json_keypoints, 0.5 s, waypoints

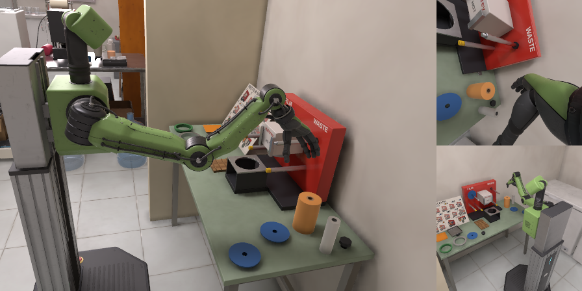R 706 -318 305, 9 -53 -84, 89 41 -17, 96, tips 15 -20 119, 21 114 120, 4 114 121, -13 115 117. Base. Camera 173 -1099 775, 28 85 -44, 96 -28 8
{"arm": {"points": [695.8, -254.5, 406.1, 654.3, -342.4, 314.8, 758.1, -294.3, 295.2], "thumb": [15.1, -20.2, 118.8], "index": [20.9, 113.9, 119.9], "middle": [3.9, 114.3, 120.7], "ring": [-12.8, 114.9, 117.3]}, "base": [0.0, 0.0, 0.000]}

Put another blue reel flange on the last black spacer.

{"arm": {"points": [690.0, -313.2, 304.1, 630.3, -344.0, 189.0, 746.0, -352.5, 189.7], "thumb": [15.1, -20.4, 118.7], "index": [20.9, 113.4, 120.1], "middle": [3.9, 114.8, 120.9], "ring": [-12.8, 115.1, 117.3]}, "base": [0.0, 0.0, -0.001]}
